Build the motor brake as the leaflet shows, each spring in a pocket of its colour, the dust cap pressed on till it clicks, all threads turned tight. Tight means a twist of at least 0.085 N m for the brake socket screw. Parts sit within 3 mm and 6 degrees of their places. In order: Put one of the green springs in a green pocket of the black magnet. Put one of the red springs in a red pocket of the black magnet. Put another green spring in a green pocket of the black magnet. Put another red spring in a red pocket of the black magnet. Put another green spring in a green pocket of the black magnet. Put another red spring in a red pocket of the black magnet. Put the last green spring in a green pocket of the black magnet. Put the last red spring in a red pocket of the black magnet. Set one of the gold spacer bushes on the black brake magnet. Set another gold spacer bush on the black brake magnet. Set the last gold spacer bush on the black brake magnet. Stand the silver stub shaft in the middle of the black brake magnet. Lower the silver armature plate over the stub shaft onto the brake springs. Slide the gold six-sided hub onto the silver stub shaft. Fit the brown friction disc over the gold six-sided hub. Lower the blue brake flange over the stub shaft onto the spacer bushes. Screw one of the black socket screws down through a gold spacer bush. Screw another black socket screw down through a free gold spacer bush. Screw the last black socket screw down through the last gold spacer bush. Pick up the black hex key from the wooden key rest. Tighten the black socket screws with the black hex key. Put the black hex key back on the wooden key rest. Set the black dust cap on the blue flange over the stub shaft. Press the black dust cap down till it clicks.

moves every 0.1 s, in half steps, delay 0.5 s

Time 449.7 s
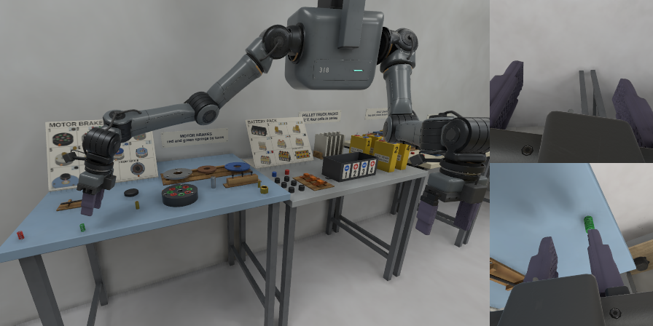C518 R382588395466594496512500401034e460515457 L614578362500600500402500482094e636535449

hold
R500520498
R500540498
R502540498
R500530498
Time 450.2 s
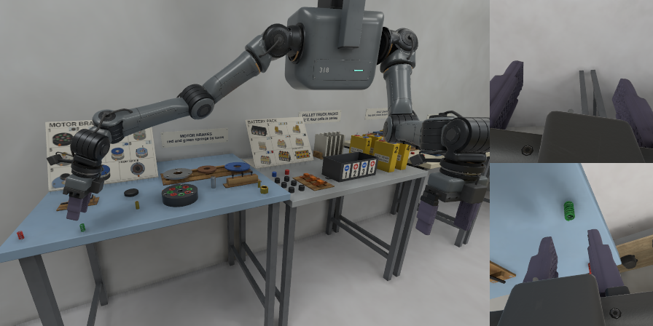C518 R379588392465593494515500401034e458512453 L614578362500600500402500482094e636535448

R498516500
R500504500
R500500500
R500500500500500500473
hold
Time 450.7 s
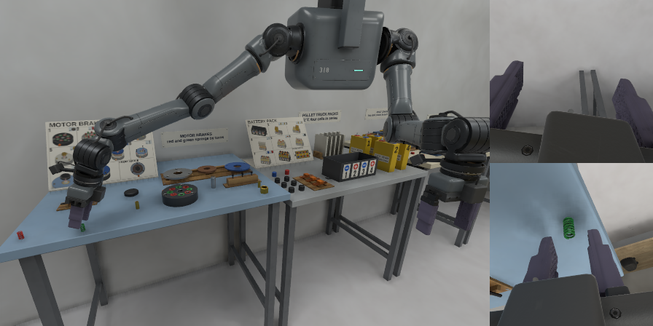C518 R379596391465593494515500401034e459512449 L614578362500600500402500482094e636535448

hold
R500500500
hold
hold
hold
hold
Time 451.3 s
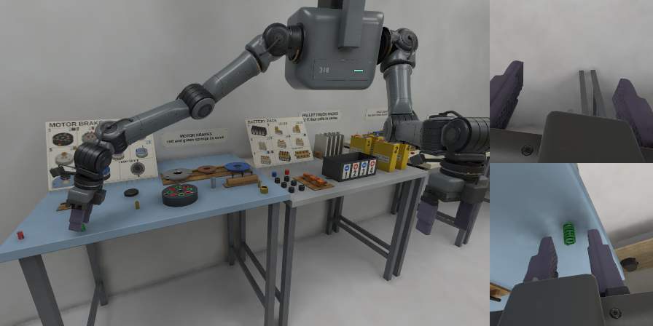C518 R379597391465593494515500401034e459512449 L614578362500600500402500482094e636535448

R500476500500500500496
R504448500e498508530
R515432510500504500500e501518542
R532432522500510498500e510530548
R555458543500518498500e532552550
R577486560500524496500e557568549
